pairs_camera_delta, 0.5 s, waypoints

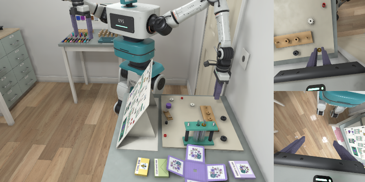R -318 -336 1213, 3 84 55, 76 34 -56, 128. L 453 28 1161, 3 83 55, 10 -55 83, 18. Base. Camera 1539, -3 -84 -55

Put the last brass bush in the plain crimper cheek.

R: position x=+0 y=+0 z=+0 | L: position x=-95 y=-1 z=-163 rotation rx=-0.1 ry=-2.3 rz=-1.4 grip=-9 | base forward=+0 left=+0 turn_left=+0.0
